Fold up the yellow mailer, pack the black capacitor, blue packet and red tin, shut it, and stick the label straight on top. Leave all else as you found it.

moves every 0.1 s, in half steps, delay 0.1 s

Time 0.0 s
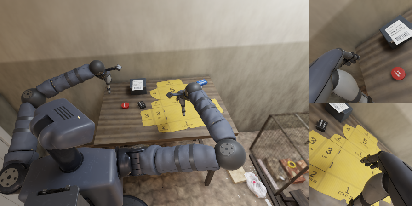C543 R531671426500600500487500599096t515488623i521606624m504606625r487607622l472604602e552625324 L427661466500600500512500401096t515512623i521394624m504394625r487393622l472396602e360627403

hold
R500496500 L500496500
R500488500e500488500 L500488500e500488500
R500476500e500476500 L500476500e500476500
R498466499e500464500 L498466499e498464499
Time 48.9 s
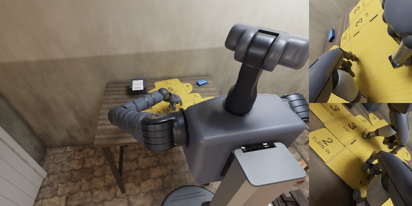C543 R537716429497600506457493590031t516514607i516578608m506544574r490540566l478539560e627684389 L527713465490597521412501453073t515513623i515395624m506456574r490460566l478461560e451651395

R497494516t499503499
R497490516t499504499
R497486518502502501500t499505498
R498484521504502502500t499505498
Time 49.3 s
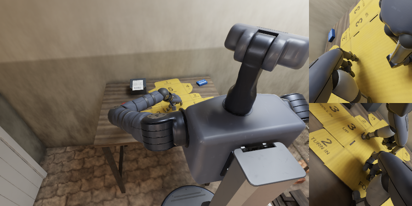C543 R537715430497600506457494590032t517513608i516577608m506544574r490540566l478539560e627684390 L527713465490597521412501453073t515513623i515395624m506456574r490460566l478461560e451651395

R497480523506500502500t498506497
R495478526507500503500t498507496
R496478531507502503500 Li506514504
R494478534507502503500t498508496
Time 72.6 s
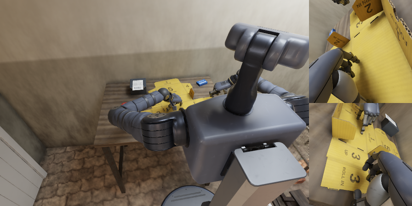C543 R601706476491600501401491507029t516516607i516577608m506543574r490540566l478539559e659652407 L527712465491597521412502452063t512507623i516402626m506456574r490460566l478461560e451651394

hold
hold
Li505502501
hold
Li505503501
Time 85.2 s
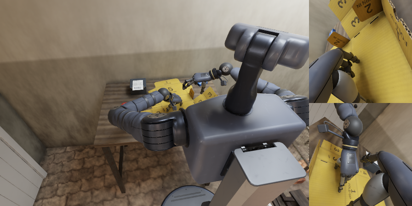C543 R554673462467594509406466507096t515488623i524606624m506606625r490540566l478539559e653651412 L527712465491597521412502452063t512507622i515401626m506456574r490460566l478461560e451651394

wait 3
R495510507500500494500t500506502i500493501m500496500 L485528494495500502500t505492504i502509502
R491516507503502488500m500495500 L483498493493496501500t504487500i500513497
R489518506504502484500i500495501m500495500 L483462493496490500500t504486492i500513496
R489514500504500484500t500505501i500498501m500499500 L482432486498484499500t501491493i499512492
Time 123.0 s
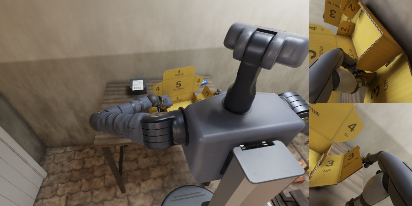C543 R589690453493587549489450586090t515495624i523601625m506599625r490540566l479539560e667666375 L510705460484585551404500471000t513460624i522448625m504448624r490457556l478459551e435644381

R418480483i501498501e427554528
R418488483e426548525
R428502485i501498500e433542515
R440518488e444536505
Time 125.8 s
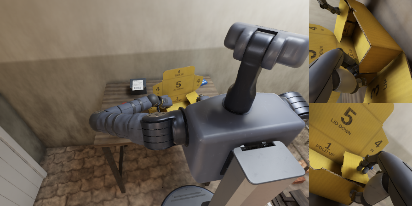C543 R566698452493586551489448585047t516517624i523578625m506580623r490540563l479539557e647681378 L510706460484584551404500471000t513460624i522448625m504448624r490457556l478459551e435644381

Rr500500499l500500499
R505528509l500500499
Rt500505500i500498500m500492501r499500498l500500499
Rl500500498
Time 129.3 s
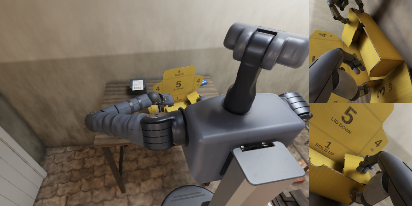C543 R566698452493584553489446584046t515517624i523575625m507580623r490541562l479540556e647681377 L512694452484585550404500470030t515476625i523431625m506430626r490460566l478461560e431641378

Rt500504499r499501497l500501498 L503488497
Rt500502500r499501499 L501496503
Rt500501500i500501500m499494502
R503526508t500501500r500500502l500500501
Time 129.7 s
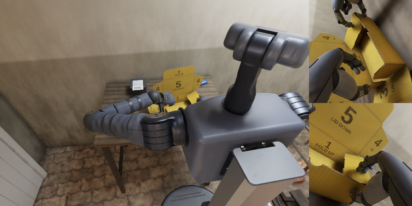C543 R566698452493585553489447584045t515517624i523575625m507580623r490542559l478541554e647681377 L512692451484585550404500471030t515476625i523431625m506430626r490460566l478461560e431640378

Rt500501500i500502500m499495502r500499502l501499502
Rr500499503l501499503 L493498506492500494500t500509500i501491500m500491500
Rt501500500 L480486507478500484500t500513500i501487500m500487500
Rt500501500r500500502 L471478507473500478500
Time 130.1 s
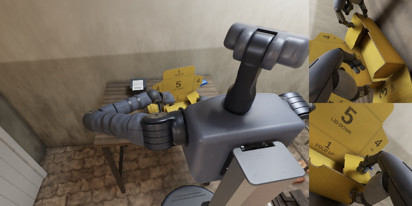C543 R566698452493585553489447584047t515516624i524577625m507580623r490541562l479540557e647681377 L510690450488589544405502470045t515483625i524423625m506423626r490460566l478461560e429637378

Rt500503500i500499500m500494502 L468476508471500475500
Rt500504500r500500499l500500499 L458480506470500474500
Ri500498500r500500498 L445480503469500476500
Ri500499500l500501498 L425486497473502478500
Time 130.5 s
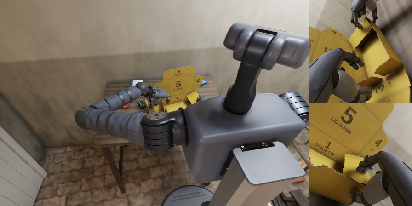C543 R566698452493585553489447584046t515517624i523576625m507580623r490541562l479540556e647681377 L503686450503596528406512469056t515489625i524418625m506417626r490460566l478461560e426631375

Rt500502500 L406494491478504480500
Rt500501500i500501500 L397500487481504479500
Rm499495502r500500501l501500501 L395504486483506478500
L407518489491506475500e491502470
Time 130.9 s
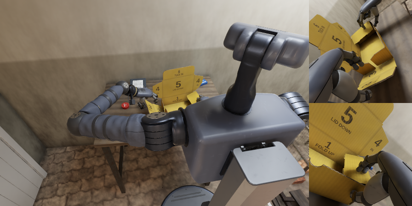C543 R566698452494585553489447584046t515517625i524576625m507580623r490541561l478540555e647681377 L484684446519597513408522469056t515489625i524418625m506417626r490460566l478461560e422630366

Rt501500500i500501500r500500502l500499502 L428536491500502470500e497516477
L452556495504500469500
L475574498506500474500
Rt500501500r500500501 L510556508506500481500
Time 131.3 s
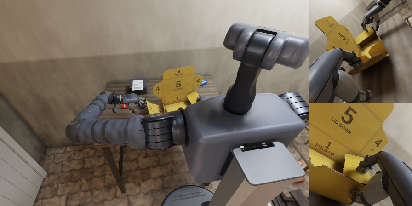C543 R566698452494585553489447584047t515516625i524577625m506580623r490541563l478539557e647681377 L470692443539591512414541471056t515489625i524418625m506417626r490460566l478461560e421633360

Rt500502500i500499500m500494502 L545514517504500484500
Rt500503500r500500499l501500499 L564482523503500488500
L569472522505500489500
L569474522505500487500e513524510
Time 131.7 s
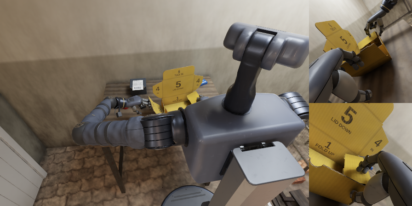C543 R566698452494585553489447584046t515517625i524576625m507580624r490541563l479539556e647681377 L482693446550585516419553473056t515489625i524418625m506418626r490460566l478461560e424641363

Rt500501500i500501500 L567476522504500484500e518536508
Rm500495502 L569484522503500484500m501500499e523540512
Rt501500500l500500501 L570492525504500484500e528542516
Rr500500501 L572502524505500483500e535552515
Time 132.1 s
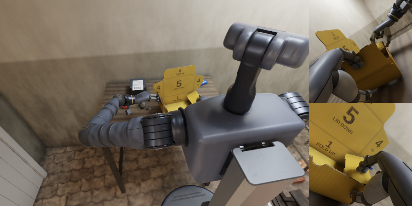C543 R566699452494585553489447584047t514517625i524577625m507581624r490541562l479539556e647681377 L494689450558579519425561474056t515489625i524418625m506418625r490460566l478461560e428647364

L571512521505500483500
Rt501501500m499494501 L567522522503500493500
Rt501502500i500499500m499493501 L559526520497500507500m499500501
Rr500500499l500500499 L547524518493500521500t501496499i499501500m499501500
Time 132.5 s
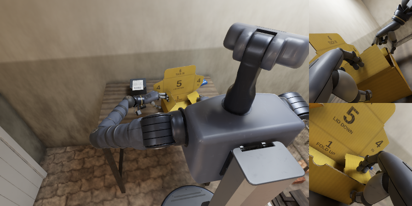C543 R566699452494585553489447584048t515516625i524577625m507581624r490541563l479539557e647681377 L510691454563575520429566476056t515489625i524419625m507418625r490460566l478461560e436657370

Rt501503500 L534522512489500530500t500499499i500501500
L522520509487500536500t500498500i500502500m500501500
Rt501502500 L512518507488500538500t500493500i500505500m500504500r500500499l501500498
Ri500501500m499494501 L506514507490500535500r500500498e492450536
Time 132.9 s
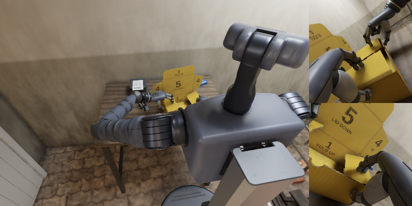C543 R565699452493585553489447584047t515516625i524576625m507581624r490541562l478539556e647681377 L514695455547587515417549472052t515487624i524421625m506419625r490460566l478461560e436652375

Rt500501500 L501514507490500528500
Rr500500501l501500501 L501514507490500524500t501494500i500504500m500504500r500500498l500500499
L504514506492500525500t500495500i500504500m500505500
L504512506492500525500t500495500i500504500
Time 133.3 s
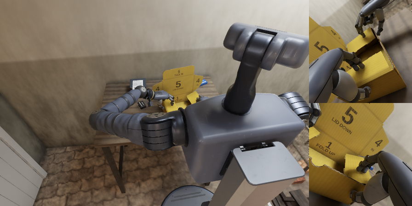C543 R565699452493585553489447584048t514516625i524577625m507581624r490541563l479539557e647681377 L514697455525596508409527470043t515481624i524425625m506422625r490460563l479461557e435642384

Rt501502499 L502512505492500525500t500494499i500504499m500506499
Ri500499500m499493501r500500499l500500499 L500514506490500524500i500504499
Rt501503500 L500516506491500522500t501495499m500505499
Rt501504500r500501498 L500516506493500521500i500503500
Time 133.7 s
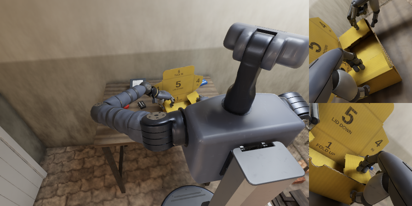C543 R565699452493585553489447584047t515517624i524576625m508581624r490541563l479539556e647681377 L513700454509600502405509469036t515478624i524429625m506425625r490460563l479461557e437637389

Rt501505500i500499500m499492501r500501498l500501498 L498518506495500517500m500504500
Rt500504500r500501498 L498518506495502517500t500497500
Rt500503500m499493501 L501516507493506523500t500496500i500502500m500503500e523480533
Rt500501500i500501500 L505512509490510528500i500502500m500503500
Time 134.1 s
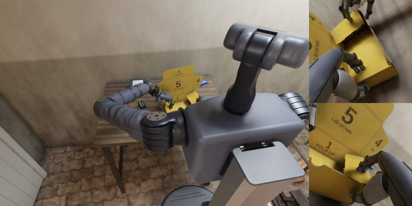C543 R566699452493585553489447584046t515517625i523575625m508581624r490542560l478540555e647681377 L513702454494600498405494470030t516474623i524431625m506428625r490460563l479461557e441634395

Rr500499501l501500501 L505512509489510530500t500497500i500503500m500503500
Rm498494501r500499502 L503512508493506523500t500496499m500503500
Rt501500500i500501500l500499502 Li500502500
Rr500500502 Lt500494499i500502500m500502500
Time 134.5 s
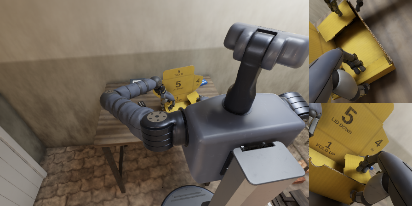C543 R566699452493585553489447584047t515517625i524576625m508581624r490541562l479540556e647681377 L513703455479598494406478475026t516474624i524433624m506431625r490460563l479461557e446632400

Rm499494501l500499502 Lt500493499i499503500m500502500l500499499
Rt500502500 Lt500493499m500503499
Rt500503500i500499500m499493501r500500499l501500500 Lt500491498i499505499m500504499r500499499
Rl500501498 L498502506500500494500t500490498i500505499m500505499
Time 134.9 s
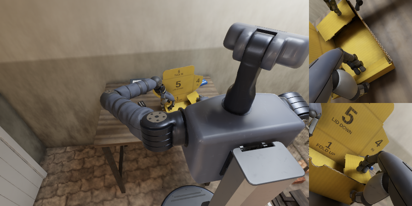C543 R565699452493585553489447584047t515517625i524577625m508581624r490541563l479539557e647681377 L512703455479597494406478475023t516472624i523434625m506433624r490459563l478460556e446632401

Rr499500498 L492500503503500482500t500489497i500506499
L490500502506500474500t500488497i499506499m500504499r500500499l501500499
Rt500502499 L493502501507500473500t500488496i499508498m500505498
Rt500501500 L497502503506500470500t500489497i499509498m500506498
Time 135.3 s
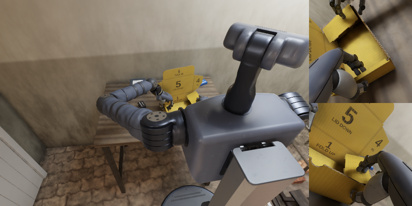C543 R565699452493585553489447584047t515517625i524576625m507581624r490541561l478540556e647681377 L511703454494600498403493475016t516467622i523436625m506436624r490459562l479460556e441635395

Ri500501500m499494501r500500501l501500501 L498502504507500468500t501489497i499510497m500506498r500500499
L498504506506500476500t501488496m499506498l500500499
Rm499493501 L500504504503500488500t501486496i499510497m499506498
Lt501485495m499507498
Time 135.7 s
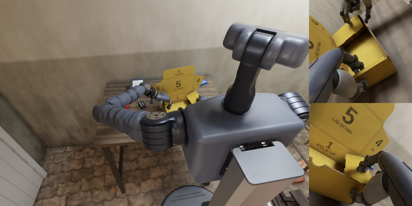C543 R565699452493585553489447584048t514517625i524577625m508582624r490541562l479540556e647681377 L511703455510599502404510475013t515466622i524438625m506437624r490459561l479460555e438639389

Rt501502500i500499500m499492501 Lt502484495i498511497r500499499
Rr500500499l500500499 L502504505t502482494i498512496m500508497
Lt502480494i498513496m500509497l500500499
Lt502479492
Rt501501500 L502504505500500496500t502478492i498514495m500510496r499500499
Rt501500500i500501500m498493501r500500501l501500501 L500506504503500488500
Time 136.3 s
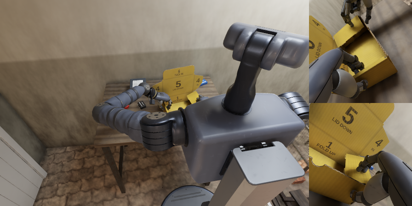C543 R566699452493585553489447584047t515517625i524576625m508582624r490541562l478540556e647681377 L511703455511599502404511475012t515466623i524438625m506438625r490458560l479460554e438640388

L500506504504500484500t503476490i497515494m499511495l500499499
Rr500500502 L500506504503500482500
Rl500500501 L500506504504500480500t503475489i497516493m499512494r500499499
Rt500502500i500499500m499492501r501500500 L500506504504500480500
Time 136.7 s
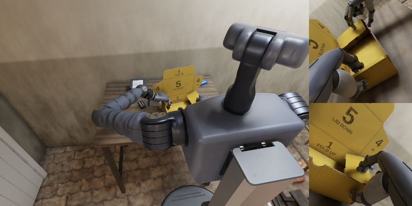C543 R565699452493585553489447584048t515517625i524577625m507582624r490541563l479540557e647681377 L511703455520598505405521475012t515465623i523438625m506438625r490458559l478459553e437643385

Rt500503499m499491500r500500499l500500499 L500504504504500486500t503474489i498518493m499514494e498512488
Rr500500498 L503504503
Rl500500498 L505504504t504474488i497520492m499516492r500500499
Rm499492501 L505504504499500497500t504473488l501500499
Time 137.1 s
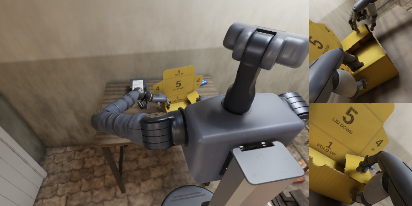C543 R565699453493585553489447584047t515517624i524576625m507582624r490541562l479540556e647681377 L510703455529595508408530476011t515464622i524438625m505438625r490458558l478459553e436645383

Lt504472487
Rr500501499 Lt504471486i496519491m500515492r500500499
Lt504470485i496519491
hold
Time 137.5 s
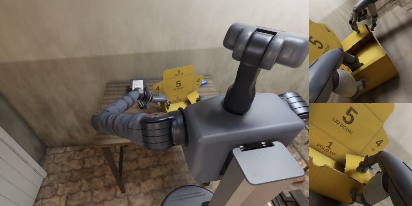C543 R566699453493585553489447584047t515518624i524576625m507583624r490541561l478540555e647681377 L510703455530595507408531476006t515462622i523442624m506441624r490458557l479459552e436645382

Lt505470485i498519492m499515493l500499499
Rt501501500
Rr500500501 L507506503496502509500t505471486m498514493r500499499
Rt501500500l501500501 L507510503493502523500t503473487i494517492m497513493
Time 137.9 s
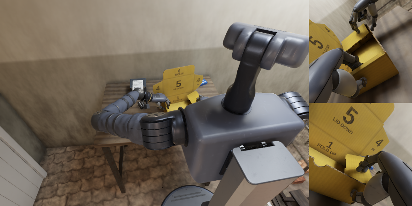C543 R566699453493585553489447584046t514518624i524576625m507583625r490541561l478540555e647681377 L510703455529595507408530475003t517461622i527443624m508442624r490458557l478458551e437645383

L508516501490502533500t502474488i493516493m498512494
L507520503490500535500t502475488i494515493m499511494
Rt500501500m499492500 L505528504491500531500t503476489m500510495
L503538503493500523500
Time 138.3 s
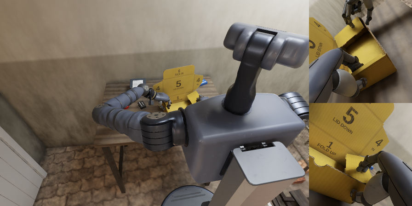C543 R566699453493585553489447584047t515518624i524576625m507584625r490541562l479540556e647681377 L511703455511599502404511475003t515461622i523443624m506443623r490457556l478458551e438640389

Rt500498501i500502500m499493500r500498504l500499503 L499548502496500514500t503474488i497512495
Rm498491500 L497560501497500507500t503474488r500500499e512512507
Rm498489500 L496556500
R501506509498500499500t500499500m498488500r500500501l500500501 L499504508498500499500
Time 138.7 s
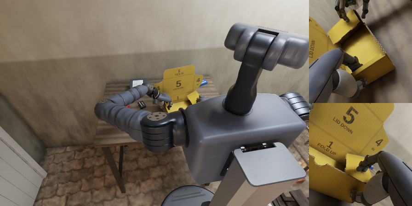C543 R566699452493585553489447584049t515517625i524577625m507585625r490540565l479539558e647681377 L511705455501600501403502475003t516463622i522445623m506444622r490456555l478458551e440637392

Rm498486499l500500501
Rm498486498
Rm499488499
hold
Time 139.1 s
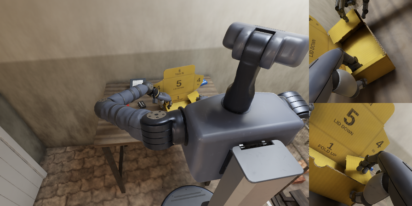C543 R565699453493584553488446584049t515515625i524578625m506581626r490540566l479539559e647681377 L511705456502600501403502475004t515462622i522444624m506443622r490457556l478458551e440637392

Rm500487498 L502508501
R504514502495502502500 L501516498499500502500
R506520500493502501500m500487497 L498528495498500504500t504475489
R506526500489502500500m499487497 L497540492497500503500
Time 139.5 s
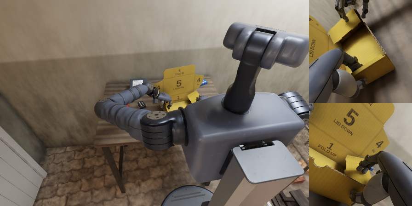C543 R565699453493584553489446584048t515515625i524578625m507580626r490540566l479539560e647680377 L511705456502600502403502475004t515462622i522444624m506444622r490457556l478458551e440637392

R508530501487502499500 L495550491494500504500
R507530503m498485498 L496552490
R508530506
R508530508m498484498
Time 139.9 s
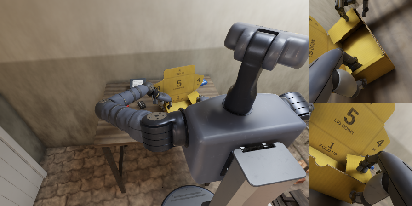C543 R566699452493585552489448585049t515516625i524578625m507581625r490540566l479539560e647680377 L512705456501600503403501475003t515463622i522444623m506444622r490456555l478458551e440638393

Rm498483498 L492550492
hold
Rm497482498
R507528509t500496500i500504500m497486499 Lt503479492i499509497m499507498
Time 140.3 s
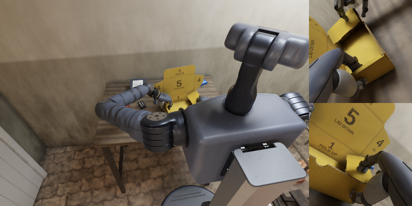C543 R566699452492585552489447584048t515516625i524578625m507580625r490540566l479539560e647680377 L512706456500600503403501475003t515463622i522444623m506444622r490456555l478458551e440638393

R512516514477500497500t500495500i500506500m497488499 Lt501492497i500504499m500503499
R517502516463494495500t500495500i500505500m498489499 L490548493t500501500i500499500m500499500
R520494519460486492500m498490499 L490546493t500502500i500498500m500498500
R520490519464482492500m497492500 Lt500502500i500497500m500497500r500500501
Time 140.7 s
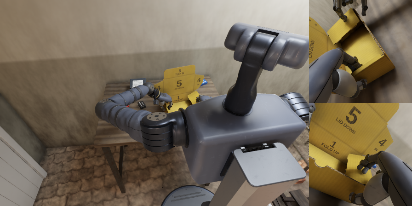C543 R567697453492591540484459590054t515511625i524583625m507578625r490540566l479539560e649677384 L512706456500600504403501475007t515465623i522444624m506443622r490457554l478458551e440638393

R516494518471476492500m497496501 L488542493i500498500m500498500
R511500515477470493500m498498501 Lm501500500r500500501
R509502515482466492500m499501501e539448536 L486538492t500498499m500501500r500499503
R506500516483466493500m499504501 L484538491
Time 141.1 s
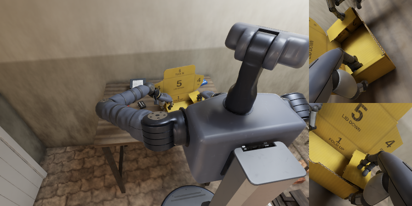C543 R569695454492597522464476590053t515510625i524583625m504572624r490540566l479539560e656668392 L513706456500600504403501475011t515468623i522441624m507441622r490457552l478458551e441638393

R505500515483466493500m500508502 L484536491
R503498514485464494500m501509502 Lt500497499r499499504
R502498516487464495500m502509501
R501498518490464498500m501507501
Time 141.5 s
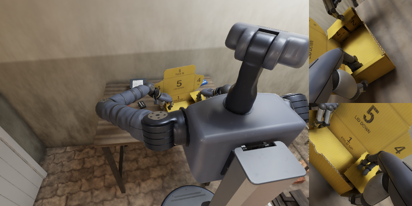C543 R571694456493599510441487580056t515510625i524583625m504579626r490540566l479539560e661659398 L512706456500600503403500476010t515467622i522441624m506442622r490457553l478458551e440638393

R499500517494462500500m501506500
R501502518496462500500m502504500 L488536493r500499504
R500502520497464501500
R498502521499464502500 Lt500497500
